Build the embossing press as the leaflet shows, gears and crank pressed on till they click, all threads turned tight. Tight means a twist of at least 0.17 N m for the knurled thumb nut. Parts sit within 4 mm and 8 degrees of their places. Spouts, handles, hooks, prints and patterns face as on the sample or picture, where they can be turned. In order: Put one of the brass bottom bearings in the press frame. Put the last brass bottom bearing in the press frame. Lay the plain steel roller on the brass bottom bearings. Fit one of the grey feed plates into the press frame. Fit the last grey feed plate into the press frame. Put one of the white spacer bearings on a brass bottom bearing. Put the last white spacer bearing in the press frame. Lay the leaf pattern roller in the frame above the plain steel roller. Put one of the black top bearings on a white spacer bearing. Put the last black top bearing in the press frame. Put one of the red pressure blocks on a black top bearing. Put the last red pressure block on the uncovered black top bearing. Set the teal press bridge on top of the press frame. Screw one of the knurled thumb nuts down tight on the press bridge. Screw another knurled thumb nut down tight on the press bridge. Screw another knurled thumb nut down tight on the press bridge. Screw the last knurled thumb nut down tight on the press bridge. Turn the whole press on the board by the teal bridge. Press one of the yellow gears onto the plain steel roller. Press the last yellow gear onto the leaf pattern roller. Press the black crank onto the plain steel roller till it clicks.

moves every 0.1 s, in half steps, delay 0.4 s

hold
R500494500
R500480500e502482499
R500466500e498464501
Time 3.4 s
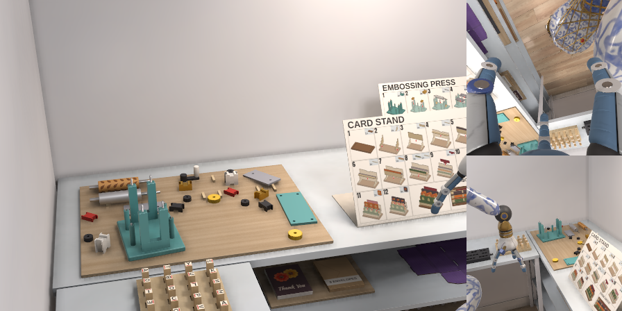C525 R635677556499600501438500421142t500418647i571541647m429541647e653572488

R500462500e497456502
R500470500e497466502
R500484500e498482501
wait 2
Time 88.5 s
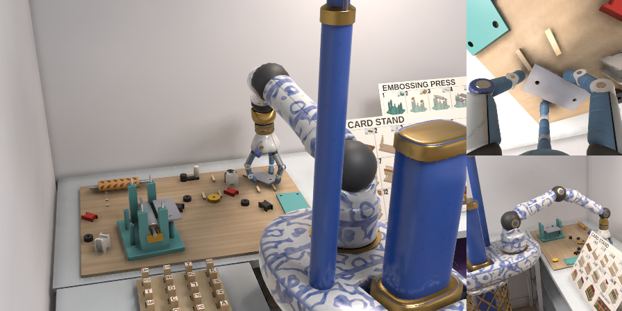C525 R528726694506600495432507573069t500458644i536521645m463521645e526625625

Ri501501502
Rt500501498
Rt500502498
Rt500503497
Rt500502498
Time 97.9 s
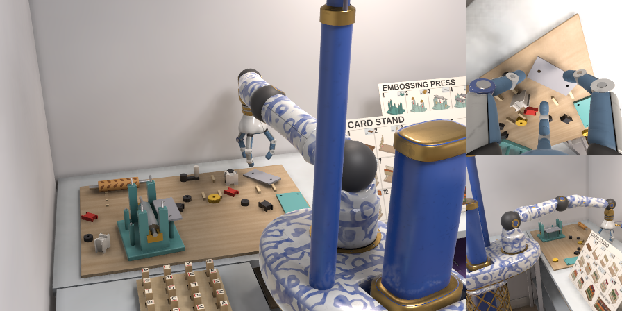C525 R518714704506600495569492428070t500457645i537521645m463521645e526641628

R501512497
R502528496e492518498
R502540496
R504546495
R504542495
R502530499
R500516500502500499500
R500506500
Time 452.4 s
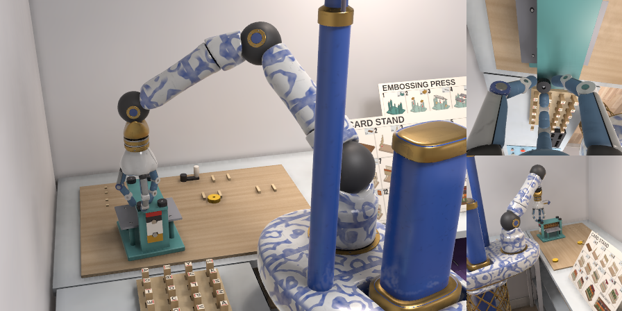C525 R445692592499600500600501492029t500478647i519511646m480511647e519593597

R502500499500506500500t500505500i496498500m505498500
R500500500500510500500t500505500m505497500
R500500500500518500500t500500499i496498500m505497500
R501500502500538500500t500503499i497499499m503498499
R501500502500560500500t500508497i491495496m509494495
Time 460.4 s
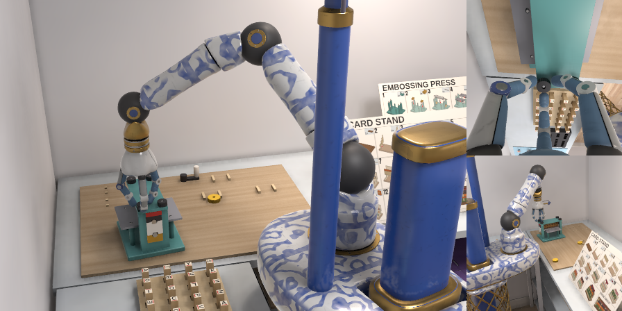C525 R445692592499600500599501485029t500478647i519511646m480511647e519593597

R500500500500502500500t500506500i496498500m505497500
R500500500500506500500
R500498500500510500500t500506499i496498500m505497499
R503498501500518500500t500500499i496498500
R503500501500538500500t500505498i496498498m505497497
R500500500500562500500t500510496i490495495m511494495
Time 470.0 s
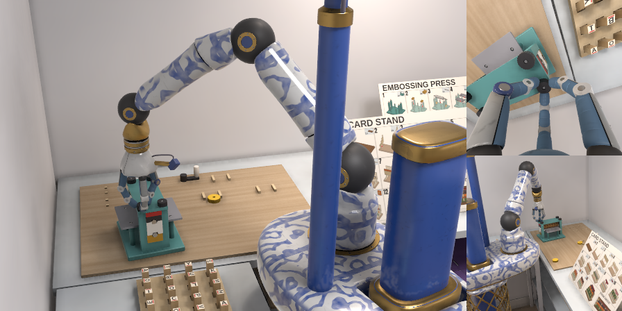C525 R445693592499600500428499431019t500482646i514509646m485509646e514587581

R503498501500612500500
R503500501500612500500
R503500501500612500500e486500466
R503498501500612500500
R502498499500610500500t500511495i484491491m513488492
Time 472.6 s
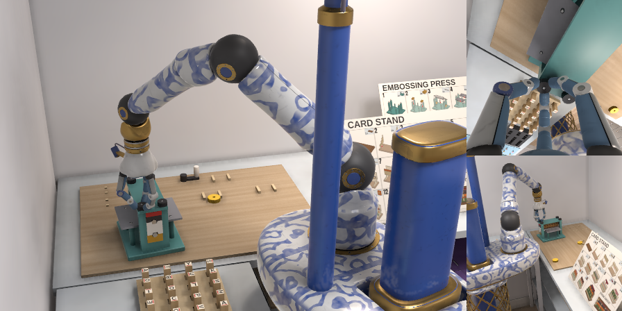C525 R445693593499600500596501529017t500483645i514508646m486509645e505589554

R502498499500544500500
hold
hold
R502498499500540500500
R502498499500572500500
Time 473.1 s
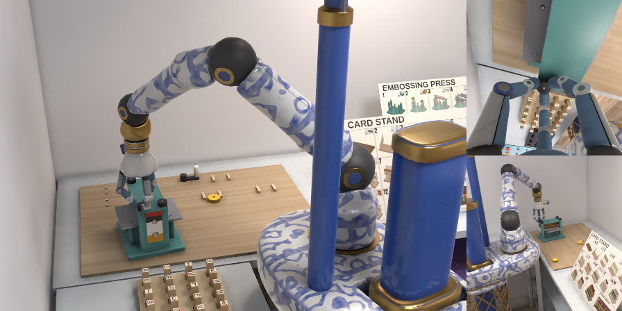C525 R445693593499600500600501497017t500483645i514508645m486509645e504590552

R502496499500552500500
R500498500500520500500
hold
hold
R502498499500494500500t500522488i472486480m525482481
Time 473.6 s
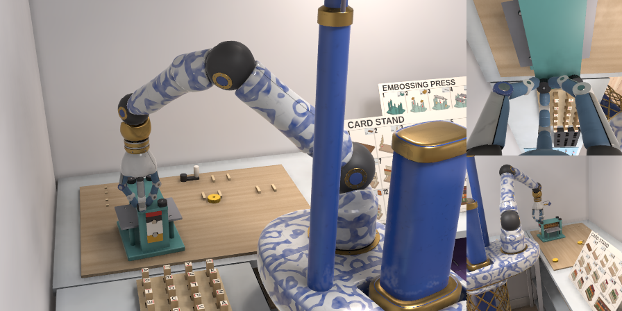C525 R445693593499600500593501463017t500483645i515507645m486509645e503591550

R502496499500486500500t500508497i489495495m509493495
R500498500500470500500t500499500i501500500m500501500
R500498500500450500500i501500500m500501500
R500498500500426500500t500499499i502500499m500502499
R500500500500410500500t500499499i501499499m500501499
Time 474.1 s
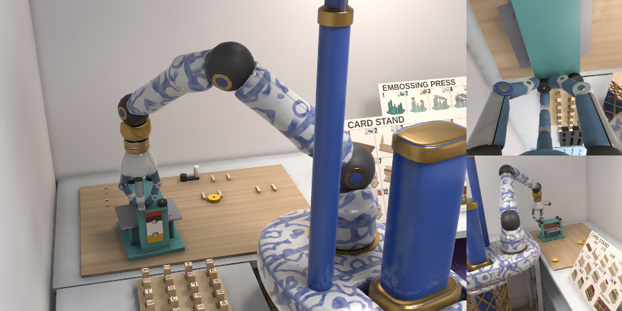C525 R445693593499600500593501462018t500483646i515507646m486509645e503591549

R500500500500404500500
R502498499500402500500i500499500
R500498500500400500500
R500500500499402498500e506496520
R501500502499402498500t500501500
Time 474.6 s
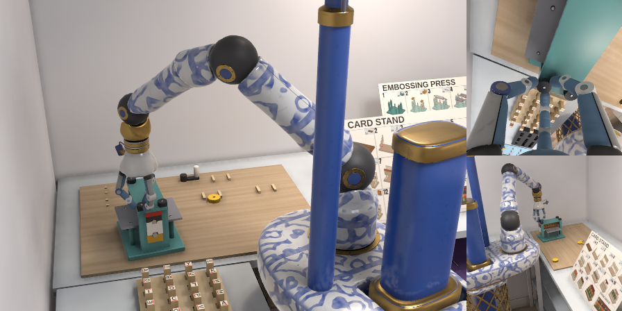C525 R445693593499600500597501524023t500480645i517509646m484511645e504589553

R500500500500402500500
R500498500500402500500
R502498499500404500500
R500500500500414500500
R500500500499430498500i499499499
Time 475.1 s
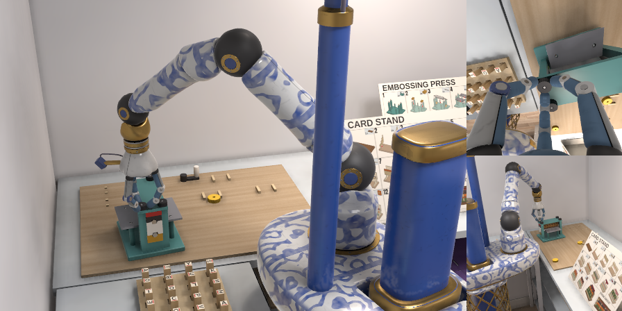C525 R445693593500600500537500593024t500480645i518509646m484511645e507588560

R500500500499460498500
R500500500498488501500i499498499
hold
R502498499500500500500
Rt500500502i501501501m497501502
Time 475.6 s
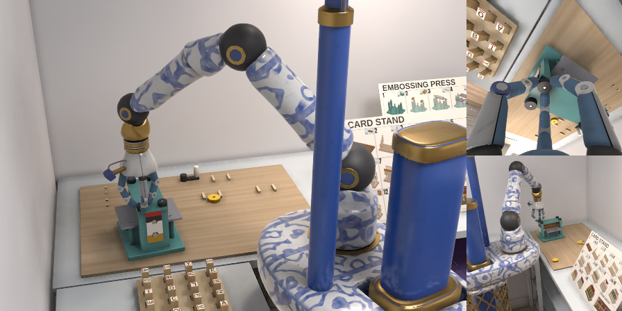C525 R445693592500600500462500592024t500480645i518509646m483511645e509586566

R500500500500502500500t500502501i501502501
R500500500500506500500t500503501
R500500500500510500500t500505500m499500500
R501498502500514500500t500505498i493496497m508495497
R501498502500518500500t500516491i478488488m522487487
R501500502500520500500t500526483i467481476m533481476
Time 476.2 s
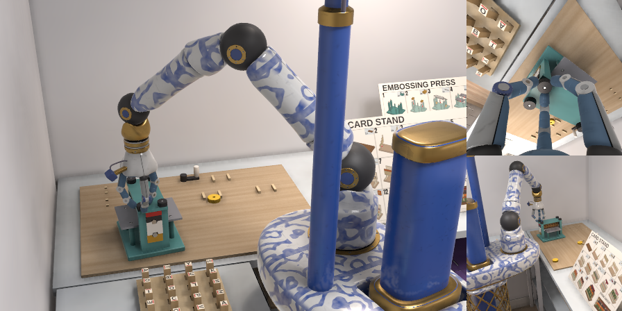C525 R445693592499600500461500592025t500481647i519510646m481511647e509586566

R500498500500522500500t500529481i465481472m533481473
R500498500500522500500t500523486i471484479m526484481
R500498500500514500500t500519489i474487483m521485485
Rt500520488i472487482m522484484
Rt500523486i469486478m525481480
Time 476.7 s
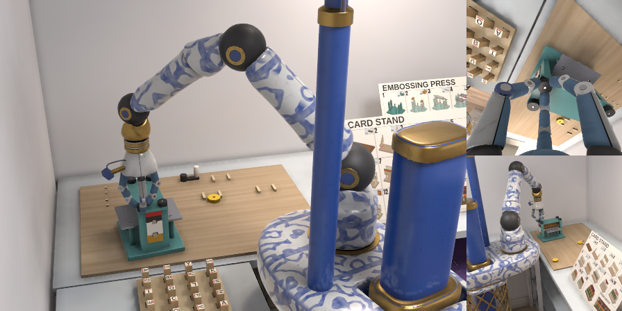C525 R445693592499600500476500597018t500484646i516508645m486509645e509586565

Rt500526483i466484474m528480476
Rt500527482i464484472m529479474
hold
R498498501500514500500m529478475
R498496501500538500500
R498496501500540500500
R499498503501522502500
hold
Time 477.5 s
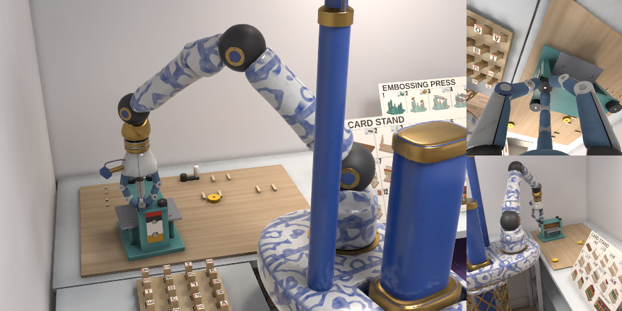C525 R445693592499600500484500599017t500485645i517507645m487510645e509587565

Ri464485472m528477475
hold
R498496501500508500500
R498496501500524500500i463486472m527476475
R498498501500526500500
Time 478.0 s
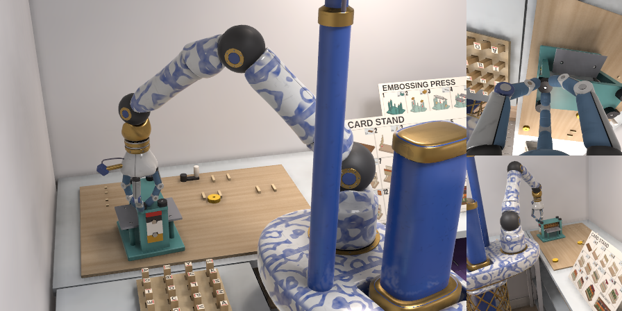C525 R445693592499600500506500600017t500485645i517506645m487510644e508587563

R499498503500514500500
R499496503
Rt501527483i463487472m526475475
hold
R498498501500510500500
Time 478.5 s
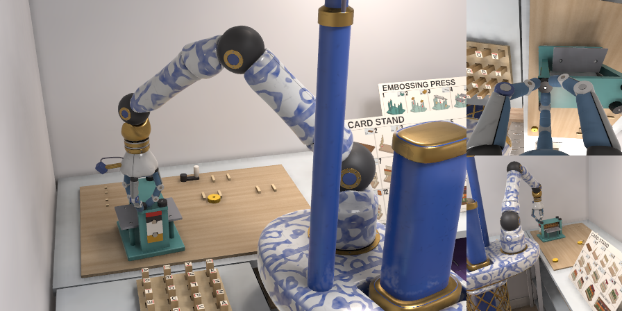C525 R445693592499600500518500598017t500485645i517506645m487510644e508587562

R498498501500526500500
R499496503500528500500t501527483i462487472m526474475
hold
hold
R499496503503490501500t501521488i471487481m523481482
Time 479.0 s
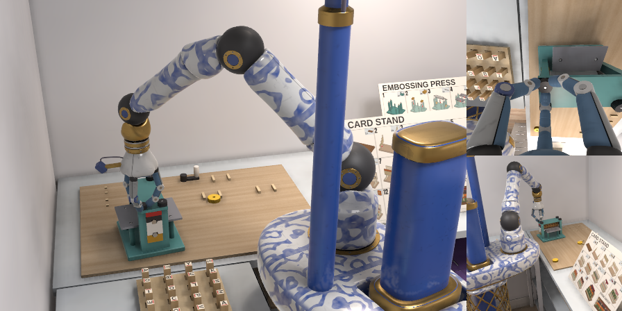C525 R445693592499600499523501597017t500485645i517506645m487510645e508587562

R499498503503476501500t500507496i488497495m507492495
R499498503500476500500t500499500i501500500m500501500
R498496501500480500500t500499500i501500500m499501500
R500496500500482500500t500499500i502500500m499502500
R500494500500486500500t500499499i502501499
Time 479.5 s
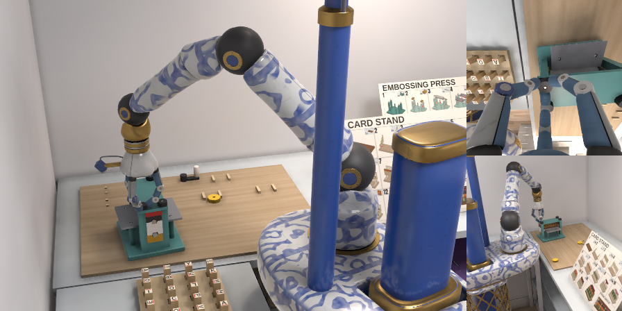C525 R445693592499600500526500597018t500484646i517506645m487510645e508587561

R500486500500492500500t500495500i504503500m496503500
R502476499t500493500i504504501m494503501
R503470501i502504501m495501501
R501470502m497500501
R500480500i500502500
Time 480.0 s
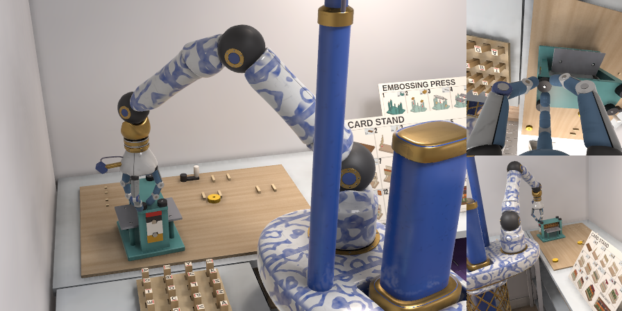C525 R445692592499600500509500600024t500481646i520508645m484511645e508586563

R500490500m499500500
Rm499500500
hold
hold
hold
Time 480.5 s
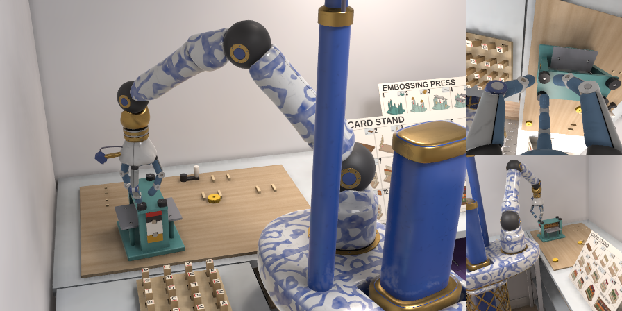C525 R445685592499600500509500600035t500474646i522512646m479513646e511584562

hold
Rt500476500i519511500m481511500
Rt500458501i527516503m472516503
Ri527516502m472516502
Rt500476499i524514499m475514499
Ri516509498
Rm490506498
Ri505503499
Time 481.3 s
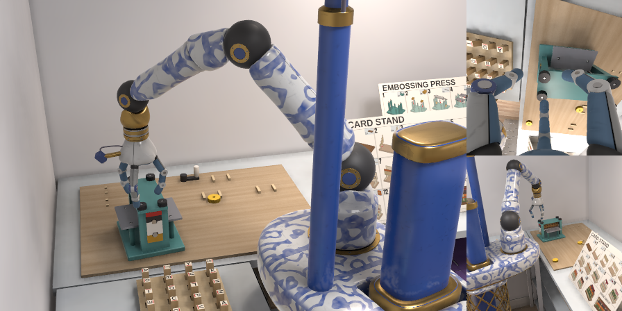C525 R445685592499600500509500600085t500444648i541524649m459524649e511584562

hold
hold
hold
hold
R499496503500492500500
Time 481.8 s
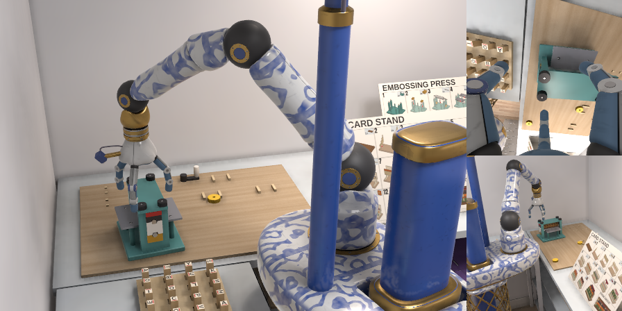C525 R445685592499600500509500600125t500429647i561535647m439535647e511584562

R499494506500482500500
R498496511500468500500
R496500515500456500500
R495504518499446498500
R496504519499440498500
R498504521498438501500
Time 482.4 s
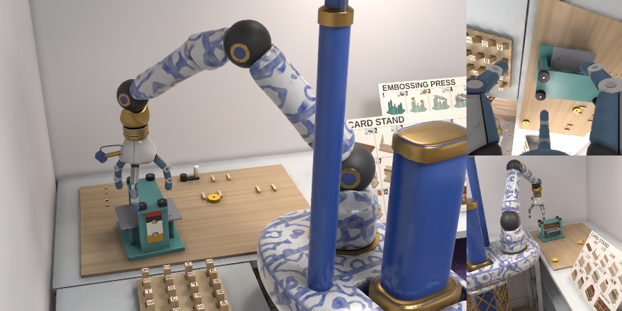C525 R445684593499600500502500600126t500429647i561535647m439536647e511584563

R498504521498436501500
R495504521500436500500
R495504521500438500500
R496504519500438500500
R498502521500436500500
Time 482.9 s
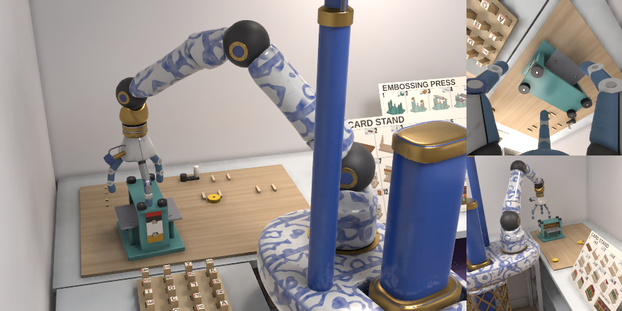C525 R444685598499600499452500588126t500429647i561535647m439536647e511586569

R496502519500436500500
R495504521498438501500e498510518
R496504522498438501500
R496504519500438500500
R496502519501444502500
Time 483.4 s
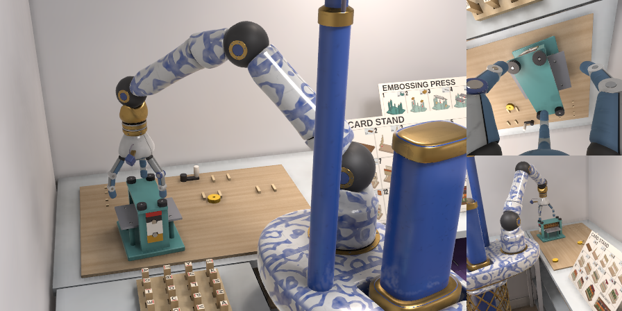C525 R443686604500600499411500545126t500429647i561535647m439536647e511588576

R497504517500450500500
R498506511500464500500
R497506507500478500500
R499504503500488500500
hold
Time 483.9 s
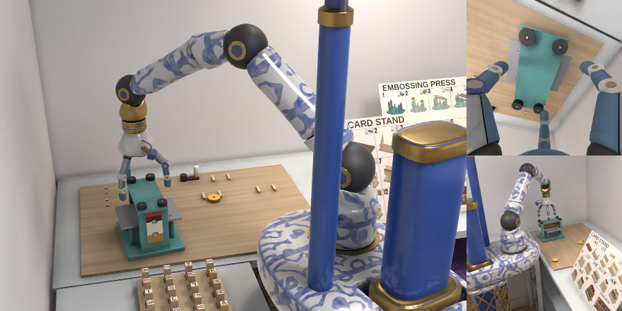C525 R442687609499600499401499488126t500429647i561535647m439536647e511591582

hold
hold
hold
hold
hold
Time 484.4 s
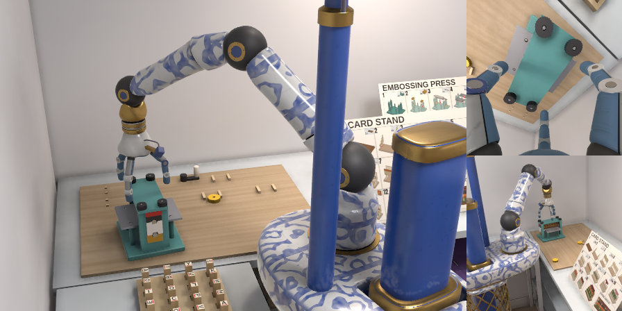C525 R441689611500600499405499468126t500429647i561535647m439536647e510592584

R502516499501500502500
R503532501
R501544502
R500548500
R500544500
R502536499
R502520499
R500506500
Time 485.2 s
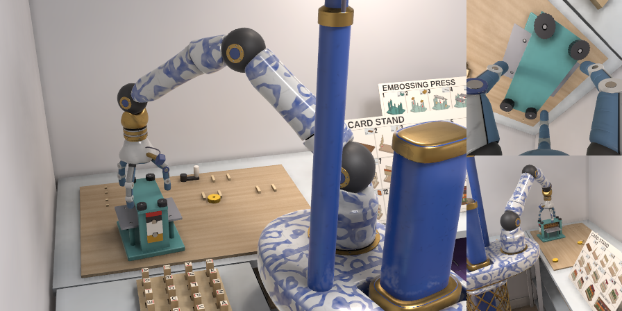C525 R441695611499600499405499468126t500429647i561535647m439536647e509594585

R500500500
hold
Rt500509500i491495500m508495500
Rt500530501i475485502m524486502
Rt500529500i472484501m528484501
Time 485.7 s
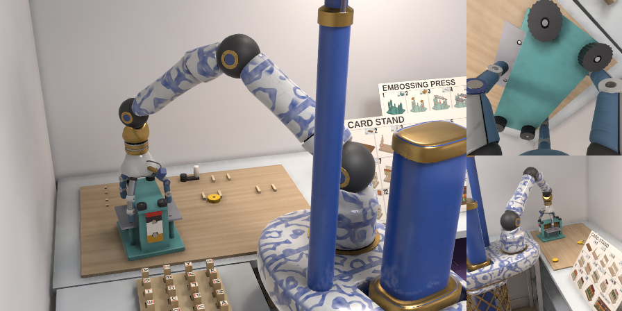C525 R441703611499600499405499468126t500429647i561535647m439536647e507597586

Rt500521499i475485499m526485499
Rt500520496i476486496m525484495
Rt500526495i476482493m523480493
Rt500534492i478479491m520477491
Rt500541489i483474490m516472490
Rt500542488i488470490m512470491
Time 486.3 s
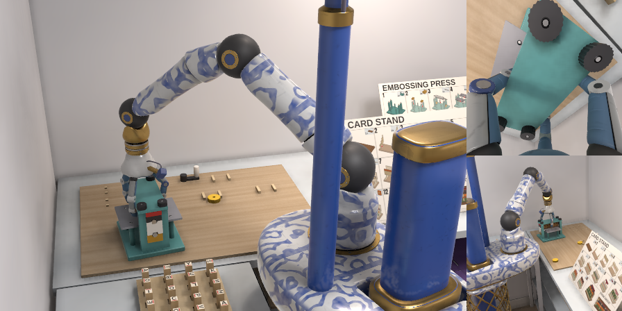C525 R441703611499600499405499468074t500450647i535523648m465525648e507597586

Ri490471493m509471495
hold
hold
hold
R500492500
R500488500
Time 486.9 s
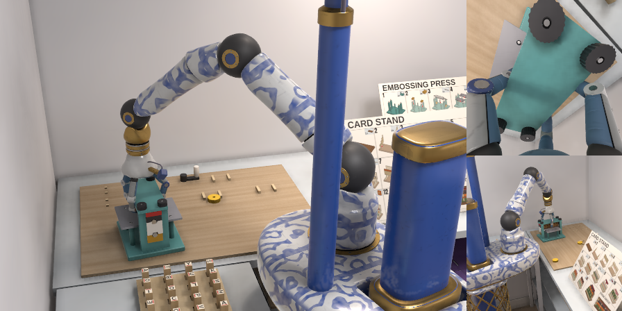C525 R442703611498600499405497468060t500450647i522521644m475522645e507597587

R499484498
R499478498
R499472498
R499468498
R499464498
R500460500
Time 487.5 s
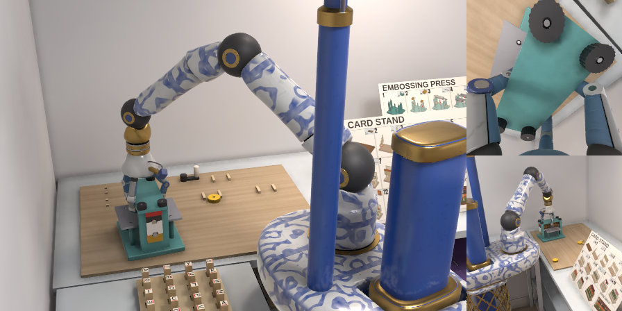C525 R442703611497600499405497468061t500450647i522521645m475523646e508597587

R503460501
R503462501
hold
R503444498
hold
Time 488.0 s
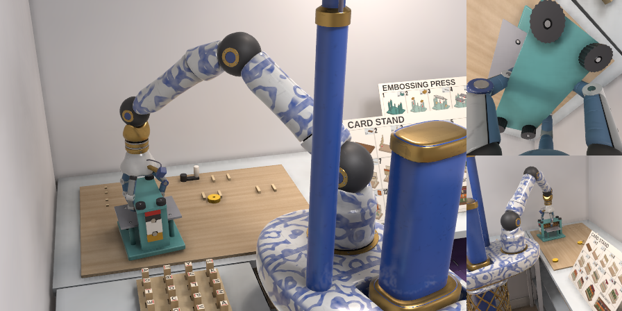C525 R441702611497600498405497468060t500449647i521521645m476522646e508596586

hold
R503474498
hold
R505472497
hold
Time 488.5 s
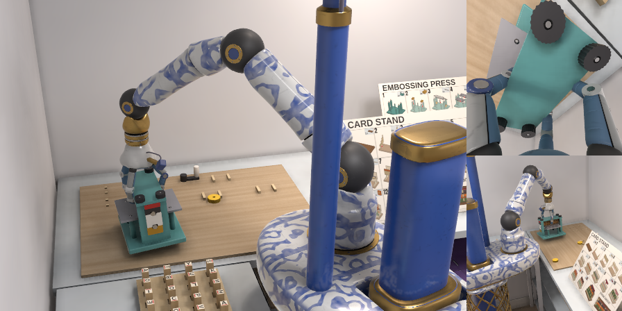C525 R441697611497600499405496469059t500449647i520521645m477522646e510594586

R504474499504508495500
R503472501502516496500
R503472501502524496500
R504472502501530494500
R504472502501532494500
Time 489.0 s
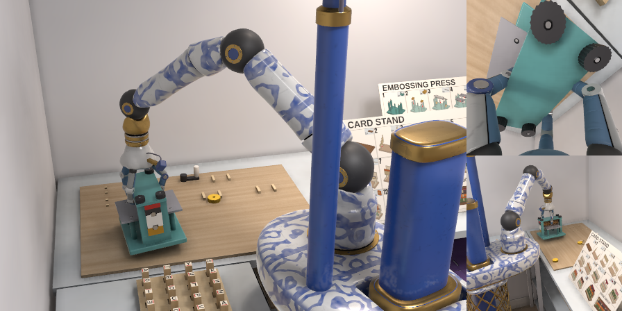C525 R441697611497600499405497469059t500449647i520521645m477522646e510594586

R504472502501530494500
R506472501501530494500
R506472501501530494500
R507472503501530494500
R507472503501530494500
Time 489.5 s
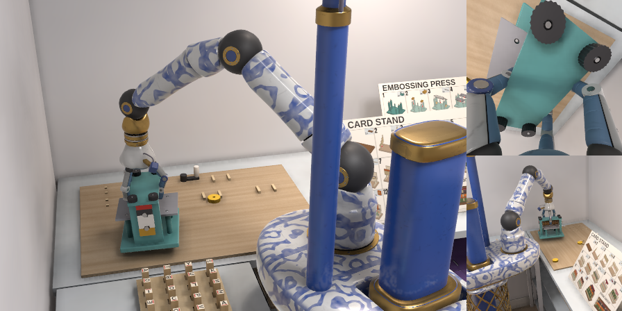C525 R440697612497600499400497495059t500449647i520521645m477522646e509594585

R506472501499530496500
R506472501499530496500
R506472501499532496500
R507472503499532496500
R507472503499530496500
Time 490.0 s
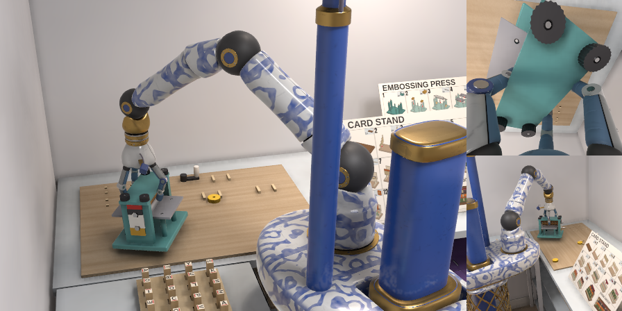C525 R441697614497600500403497524059t500449647i520521645m477522646e508594583

R506472501498530494500
R507472500497530492500
R507472500497530492500
R509472499497530495500
R508472502497530495500
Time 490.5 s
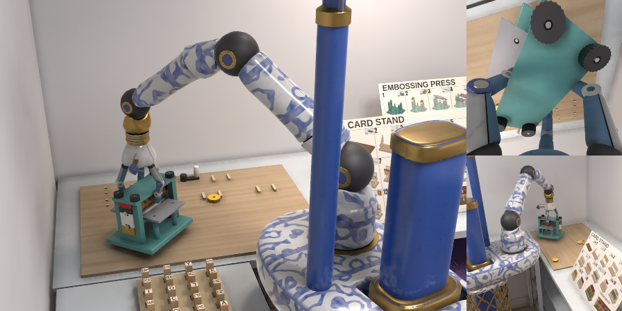C525 R441697615497600501414497551059t500449647i520521645m477522646e507594581

R508472502497530495500
R508472502497530495500
R509472499497530495500
R509472499495530496500
R509472499495532496500
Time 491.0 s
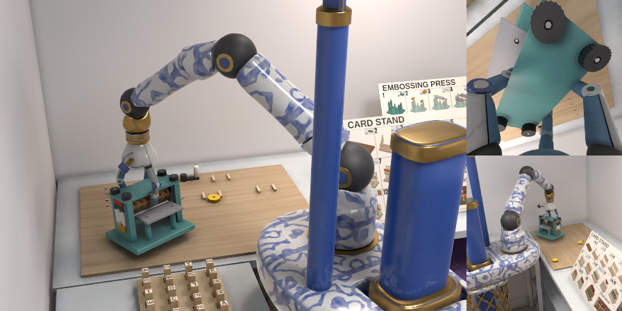C525 R442697616499600500433499574059t500449647i520521645m477522646e505595580

R507472500495530496500
R507476500496524498500
R506482498496518498500
R506490498494510499500e492506496
R506494498e492508498
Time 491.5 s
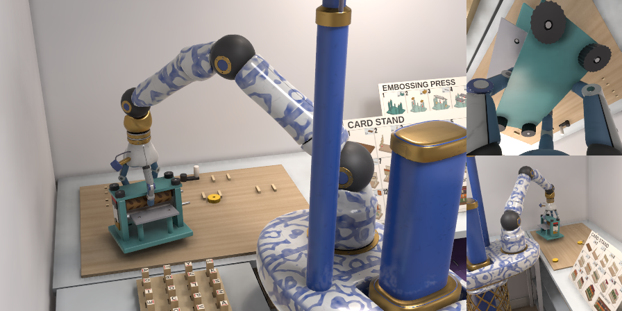C525 R443698616500600500458500591059t500449647i520522645m477522646e505595578

R505492497e496506505
R506490498e500504510
R504496499e499508513
R506500501e496510515
R504502502e496512515
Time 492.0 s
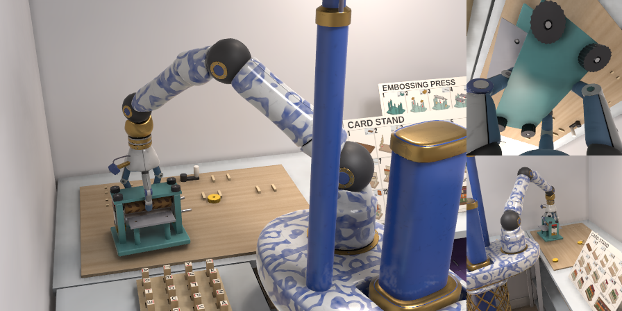C525 R443701616499600500468499595059t500449647i520521645m477522646e502597576

R504500502e496512515
Re497512517
hold
Rt500526496i508504500m492504500
Rt500487500i521512501m476514501
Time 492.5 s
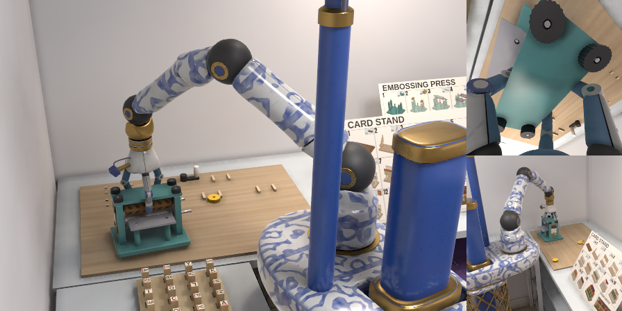C525 R443702616499600502468498595058t500448647i519521645m477521646e502597576

Rt500479499i527515503m472515502
Rt500475497i529512501m471513499
R505526507497500499500t500482496i528515496m475513495
R504530499500500500500t500488498i516509497m488507497
Rt500498501i508503499m496502500
Rt500509503i502496501m501496501
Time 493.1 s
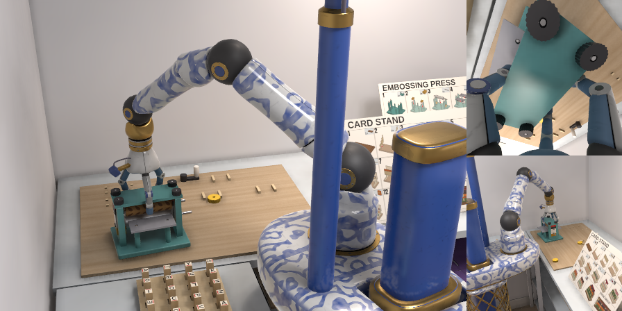C525 R443701615499600501468499595093t500434647i535530646m460532648e502597576

Rt500512503i501494502m500494502
hold
R502500499i501497501m499497501
hold
Rm500499500
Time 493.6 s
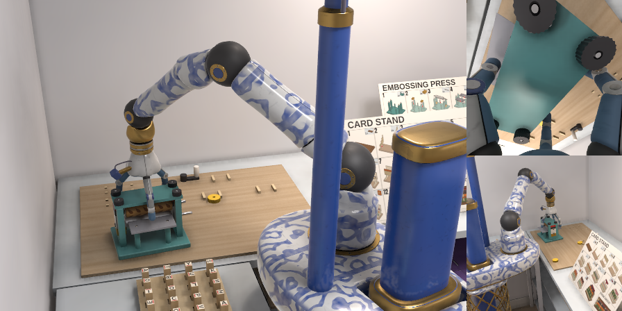C525 R444705616499600500468499595134t500421645i560541645m440541646e501599577

R500498500i500499500
R500484500
R500468500i500499500
R500450500
R500438500
